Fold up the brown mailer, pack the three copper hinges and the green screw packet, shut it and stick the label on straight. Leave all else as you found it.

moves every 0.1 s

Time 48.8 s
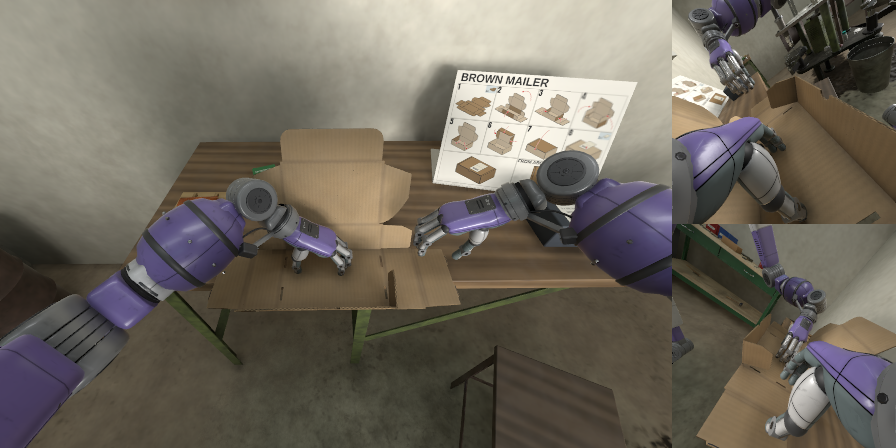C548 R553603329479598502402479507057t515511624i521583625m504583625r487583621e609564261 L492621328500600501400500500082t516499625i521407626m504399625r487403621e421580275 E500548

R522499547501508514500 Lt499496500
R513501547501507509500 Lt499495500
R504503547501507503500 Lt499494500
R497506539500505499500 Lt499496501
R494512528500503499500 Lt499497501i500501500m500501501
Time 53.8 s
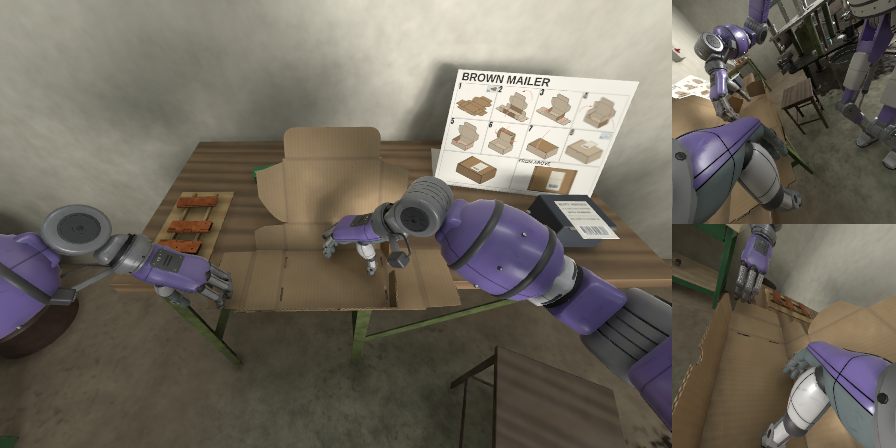C548 R508616329500600499413500548083t515498624i521595625m504596625r488596621e589575275 L436617305500600501400500498052t515486625i521420625m504417625r487417621e384561242 E500548

R499522515 L491502460
R500512520 L499503456
R500506516 L508503463t500502500
R500507507 L516503474
R500508501 L528504487
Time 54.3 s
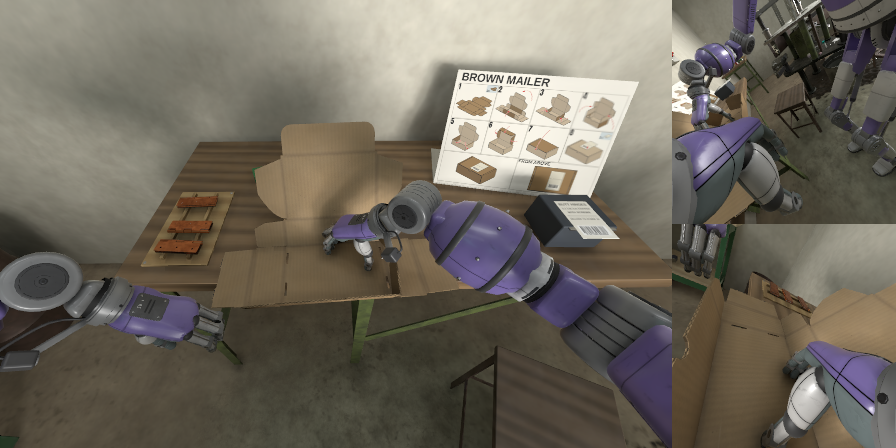C548 R507621335499600500412500548083t515498624i521595625m504596625r488595621e585576276 L439618287499600500400499498057t515489625i521417625m504417625r487417621e377546231 E500548

R501510500 L537504497e509528508
R501513500 L529503502
R502516500m499501501r498502500 L512501502
Rr498503500
R503517499t500503501r498504500
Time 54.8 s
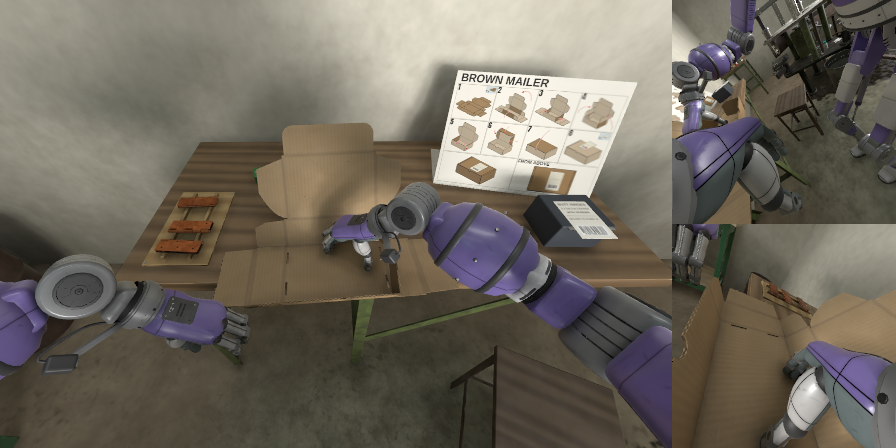C548 R507621336499600501412499548084t515495624i521595625m504594624r488593621e584577277 L449619287500600500400500498057t515489625i521417625m504417625r487417621e380554234 E500548

Rm499503501r498505500
Rt500504501m499504501r498506500
hold
Rt500505501m499505502r497507500
Rr497507500
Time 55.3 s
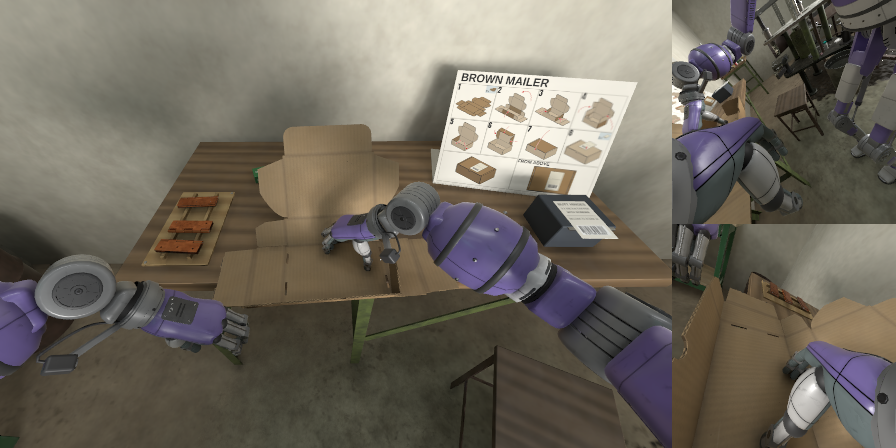C548 R507621336499600501412499548084t515496624i521595625m504594625r488594622e584577277 L449619287500600500400500498057t515489625i521417625m504417625r487417621e380554234 E500548

Rt500505501m499505502r497508500
Rt500505501m499506502
Rr497508499
Rt500506500r497509499
R503516500t500503500i500503500m499509501r497511498 L501501503
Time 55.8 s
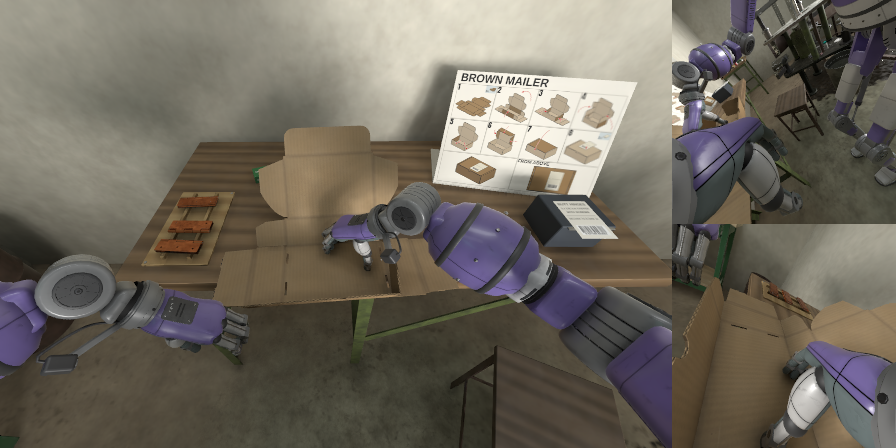C548 R507621336499600501412498548084t515497624i521596625m504595625r488595622e584577277 L449619287500600500400500498057t515489625i521417625m504417625r487417621e380554234 E500548

R501507501t500503501m498510501r497512498 L506501507499497500500
R499496502t500505501i500499500m498507501r497510498 L511500510499494500500
R499493499499498499500i500498500m499505501 L509500508500495500500
R501493494500494500500t500503500i500498501m501499500r501496500 L504500503
R505499489t500508500i500495501m501495499r502492501
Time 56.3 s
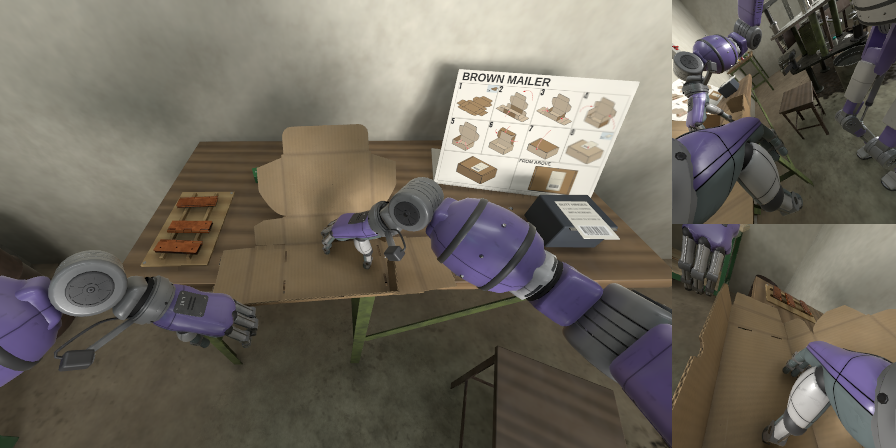C548 R508619334500600501410499544081t515502625i521596626m503601626r486602621e585575277 L452619289500600500400500492057t515489625i521417625m504417625r487417621e381558235 E500548

R505503488499498500500t500496499i500499500m501501499r502496501
R503506491i500501499m501498499r501496501
R501508497m500497500
R500510499t500497500
R500510500
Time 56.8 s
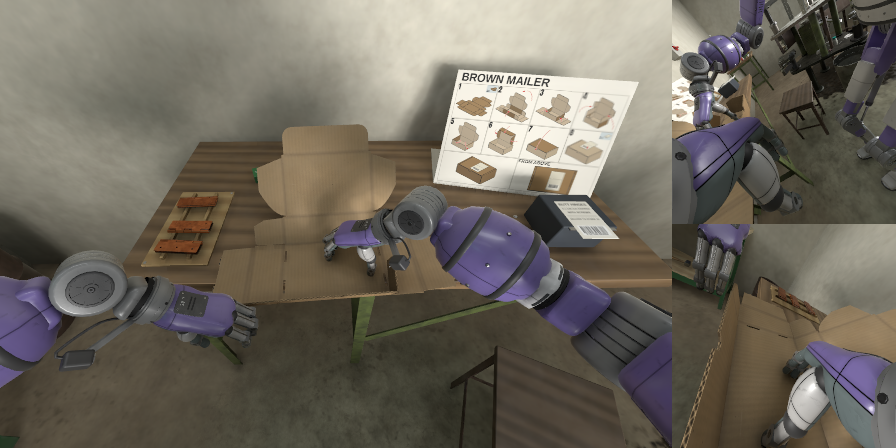C548 R508621332499600500410499543083t515498624i521596625m504597625r487597622e587576275 L452619289500600500400500492057t515489625i521417625m504417625r487417621e381558235 E500548

R501513499m500498500
R502516499
R503517498499500499500m500500501
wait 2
R504517498t500503500m500501502
Rt500503501
Rt500504501m500501503 L501499502
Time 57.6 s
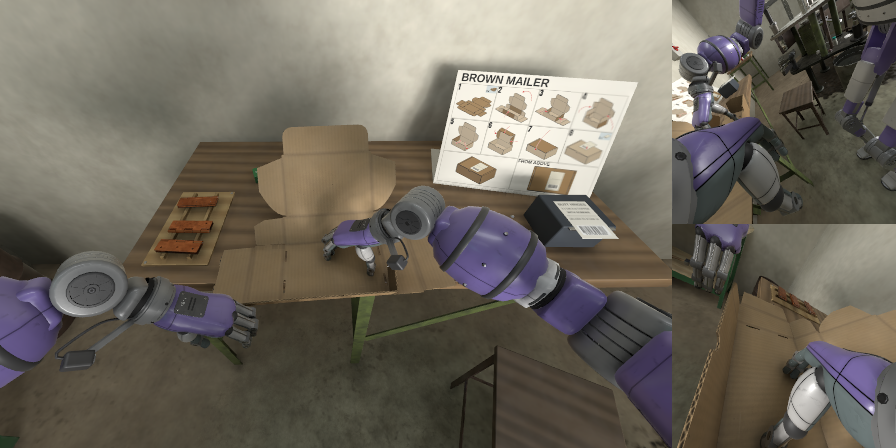C548 R508621332499600501410499543085t515496624i521596625m504595624r487597622e586577275 L452619289500600500400500492057t515489625i521417625m504417625r487417621e381558235 E500548

hold
Rt500504501
Rt500505501m500502502
Rm500502502
L500501503
Rt500505501 L497501515
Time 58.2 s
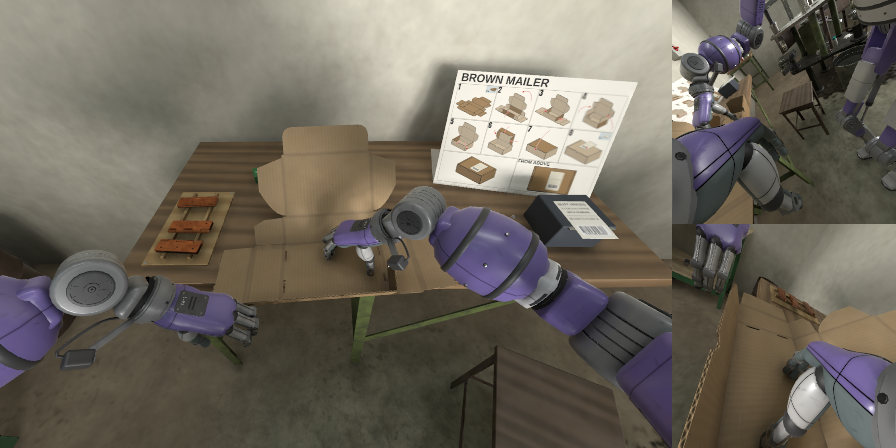C548 R508621332499600501410498543084t515496624i521596625m504595625r487597622e587577275 L452619290500600500400500492057t515489625i521417625m504417625r487417621e382558236 E500548

Rt499506501m500503502 L494502530
L494500538
L494498539
L500494537
Rt499506500m499503501 L507491536
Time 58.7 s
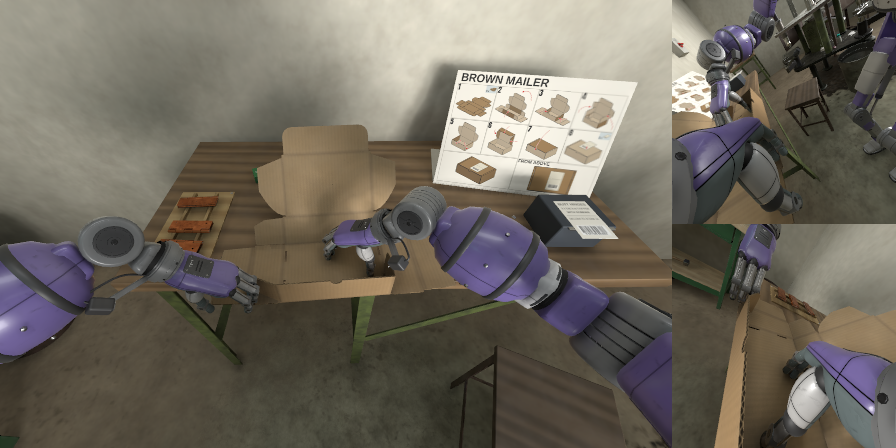C548 R508621332499600501410498543084t515497624i521596625m504595626r487597622e587577275 L450618307500600500400500492057t515489625i521417625m504417625r488417622e388566246 E500548

L517491532
L525491529
Rt499507501 L531493522r500499500
L535496516
L537501506m500499500
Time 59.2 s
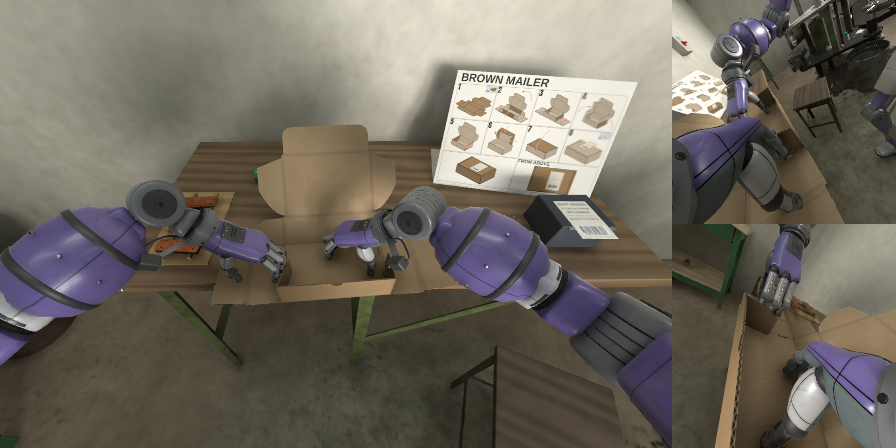C548 R508621332499600501410498543084t515497624i521596625m504596625r487597622e587577275 L463614319500600500400500492056t515489625i521417625m504418625r488417621e399573260 E500548

L536503499
L524503497
Rt499508502
hold
Li500499500
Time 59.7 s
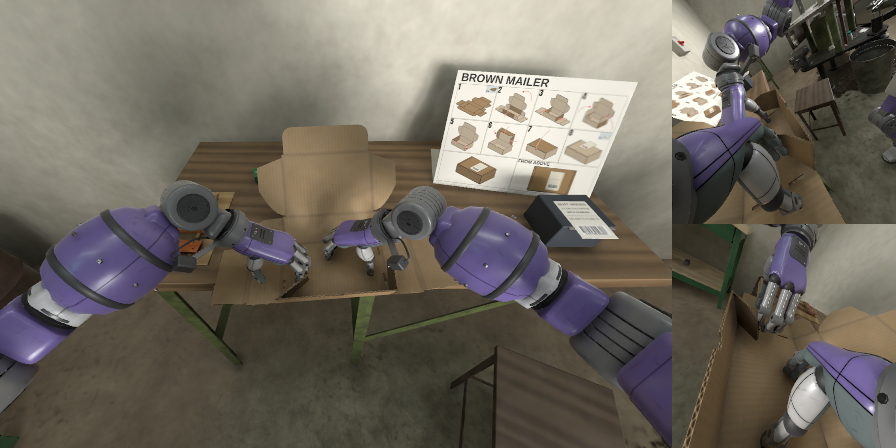C548 R508621332499600501410499543084t515497625i521596625m504596625r487597622e587577275 L473614319500600500400500492057t515489625i521418625m504417625r488417621e404576263 E500548

hold
hold
Rt499508500
Rm499503502
L500502501
hold
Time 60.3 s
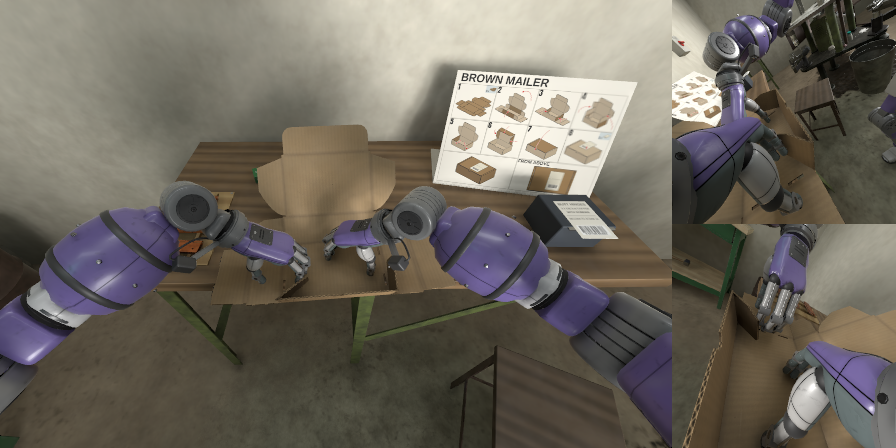C548 R508621332499600501410498543084t515497624i521596625m504596625r487597622e587577275 L473614318500600500400500492057t515489625i521417625m504417625r488417621e403576263 E500548

hold
hold
L486493504499500500500
L473485506
Rt499509501 L466481505
L468483502500499499500
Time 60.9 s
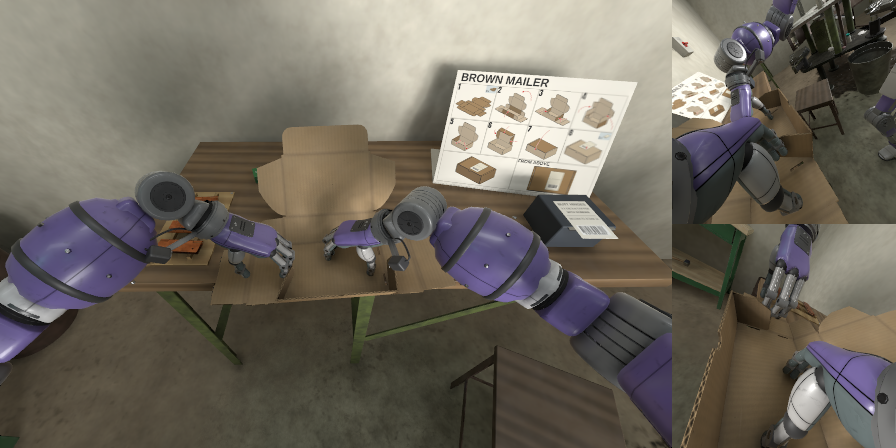C548 R508621332499600501410498543084t515497624i521596625m504596625r487597622e587577275 L464609319500600500400500492057t515489625i521417625m504417625r488416621e399572261 E500548

L470485504500494496500
L472486509501488494500
Rt499509502 L472485517501485492500
L474482524501484492500
L479480532501482494500
